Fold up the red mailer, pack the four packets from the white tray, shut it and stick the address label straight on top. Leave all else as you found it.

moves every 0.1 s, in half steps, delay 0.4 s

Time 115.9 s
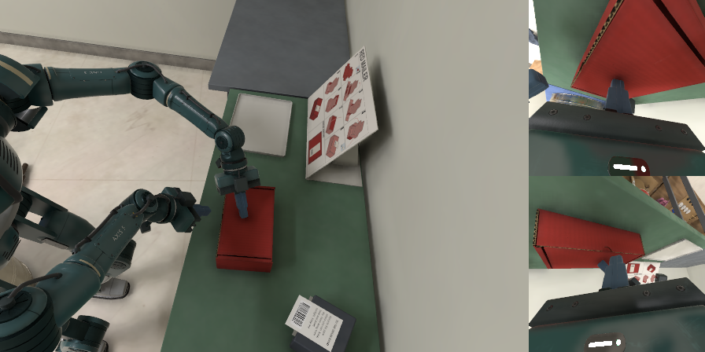C554 R478694361557571542440500580000e431625271 L503701361522580444593500536000e430649435

R526478465476500485500 L511456527
R531472458469500480500 L530446547
R531474456469500480500 L544458563
R535476455470500482500e494464513 L555464574
R535478455470500482500e494466515 L555470570e514480482
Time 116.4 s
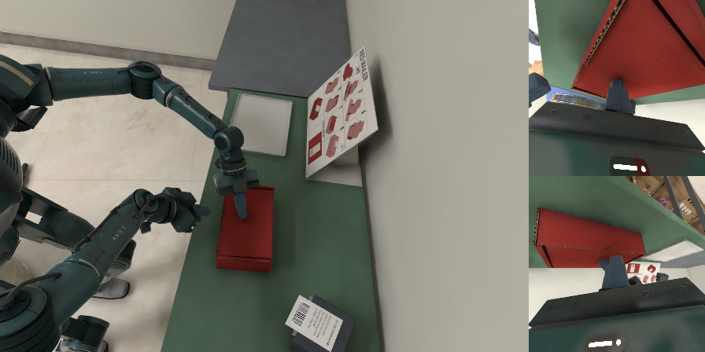C554 R479694359558571540440504580000e430624272 L503700362521580444593500536000e430649436

R536478451469502480500e494472513 L534480546
R538482449469502480510e495478509 L512492515
R539486445469500480508
R541490442469500480511e500500498
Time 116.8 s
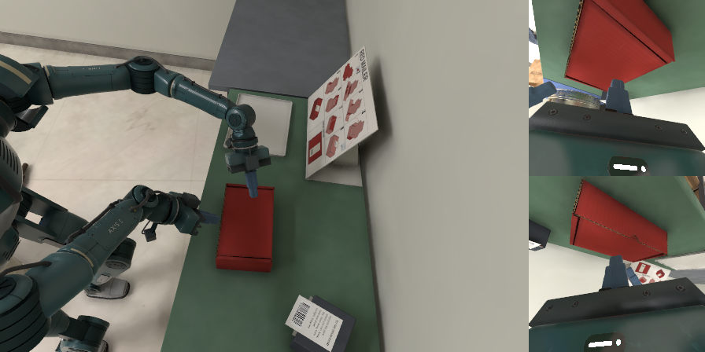C554 R486688350568569525442530576000e429616273 L511691374521580444593500536000e431645436

R545494440469502480500e503514490
R547496438469502480508e506530483
R545498438470500482500e504538471
R544500436470500482505e504546469
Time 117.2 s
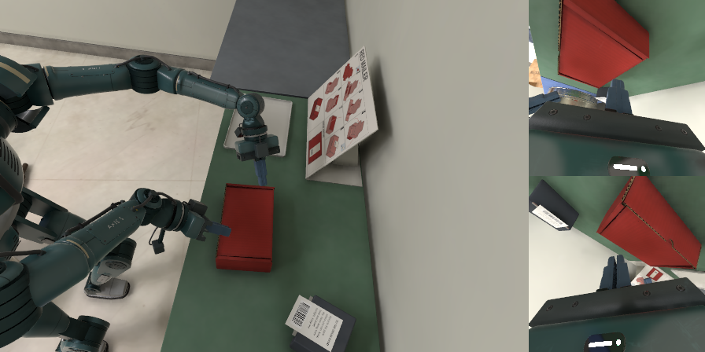C554 R493685341577563511448552568003e428611275 L516688380521580443593500536000e432643434

R546500434469502480500e503540477
R547500438471500479505e501540478
R547498438469500480500e501548478
R545502440470500482505e500546480 L500500500
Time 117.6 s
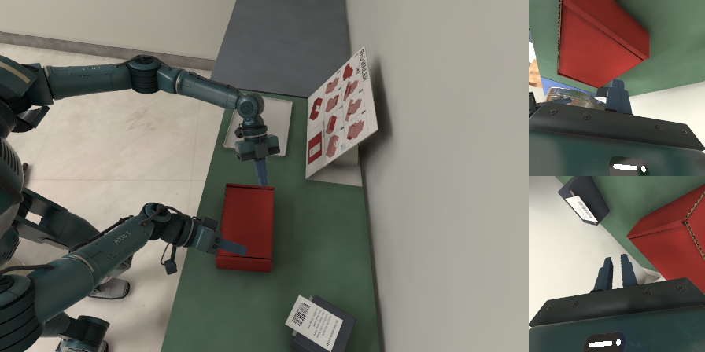C554 R503684328586551498458573554016e429616271 L516688380521580444593500536000e432643434

R542508446473500481500e501548488
R537518455476500483500e501552496 Le500498500
R532534468478500485500e500564504
R529548476478500487500e500570514
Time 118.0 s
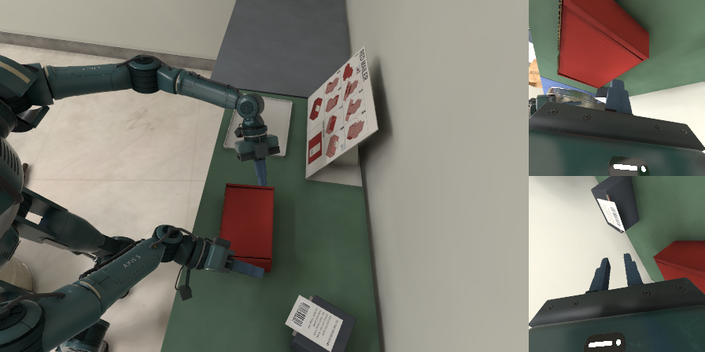C554 R514684313593534487471590534026e429626266 L516688380521580444593500536000e432643434

R525560489482500488500e499572528
R520560496484500488500e496574535
R510542499e495552521
R502516500
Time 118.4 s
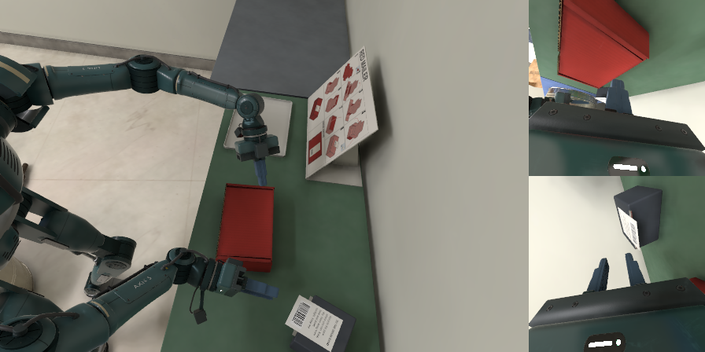C554 R523688303596519482483597516031e429637265 L516688380521580444593500536000e432643434

R498502502500500500500
hold
hold
hold
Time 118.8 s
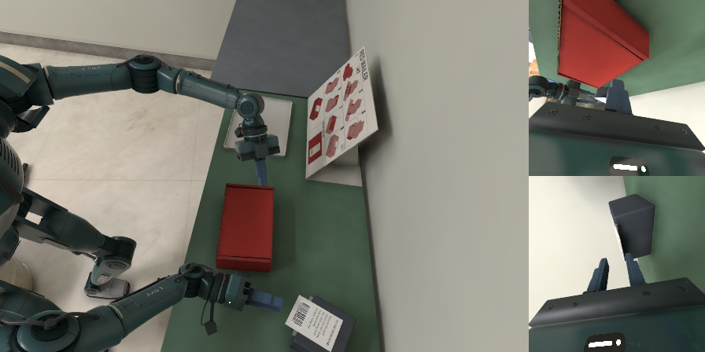C554 R527699301597510480491599505031e429651270 L516688380521580444593500536000e432643434

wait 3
R524504495
R543508491
R549506490 L502502500
R541502491
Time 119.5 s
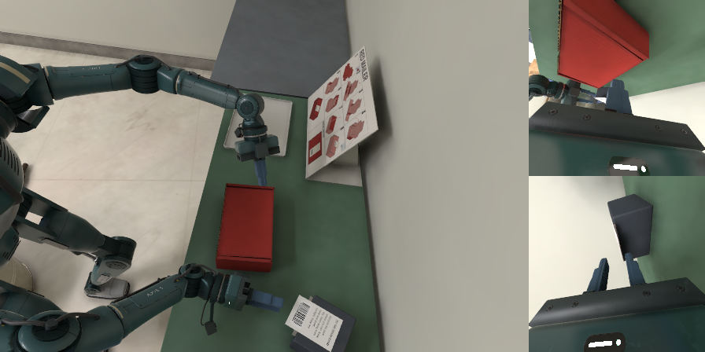C554 R527699302597510480491599505031e429651270 L516688380521580444593500536000e432643434

R526500495
hold
hold
R500500498500500500470
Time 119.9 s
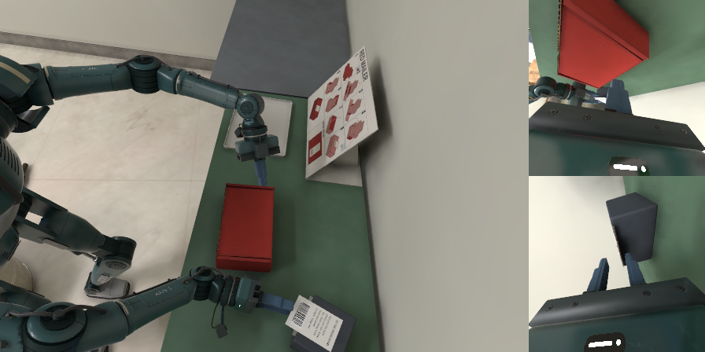C554 R534700300597510480491599505031e429655276 L516688380521580444593500536000e432643434

hold
hold
hold
hold
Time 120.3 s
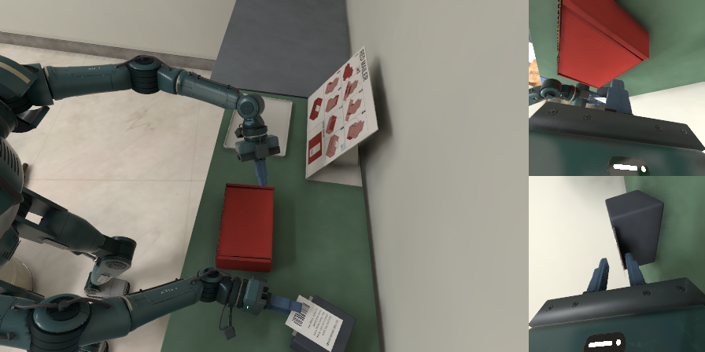C554 R538700300597510480491599505031e429656279 L516688380521580444593500536000e432643434

hold
hold
hold
R498486500
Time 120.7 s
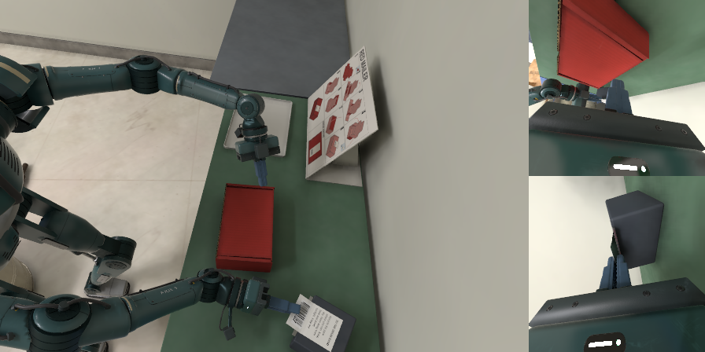C554 R538700299597510480491599505003e429656278 L516688380521580444593500536000e432643434

R494470501
R490454501
R488448503e506456471
R487440508e504448471
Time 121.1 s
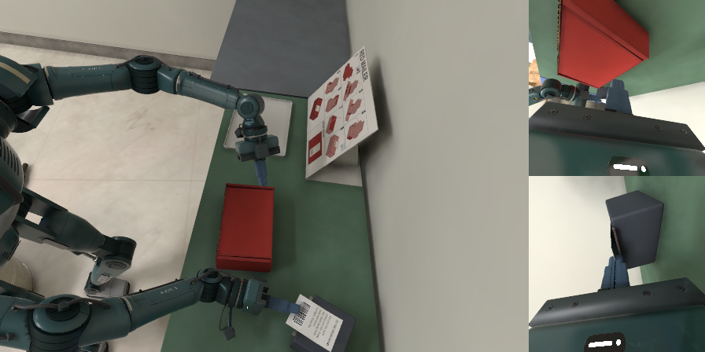C554 R538700299597510480491599505000e429656278 L516688380521580444593500536000e432643434

R482442514500496502500e504452471
R470454532500492502500e501458474
R460470553500488502500
R451488573500482504500
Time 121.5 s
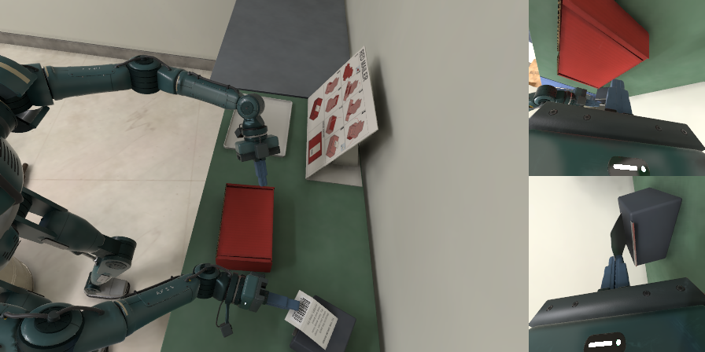C554 R536692300597510480491599505000e430649273 L516688380521580444593500536000e432643434

R444496584502480504500 L500500500
R440502586502478504500e502488504
R441502590500478504500e503484512
R441502590501478506500
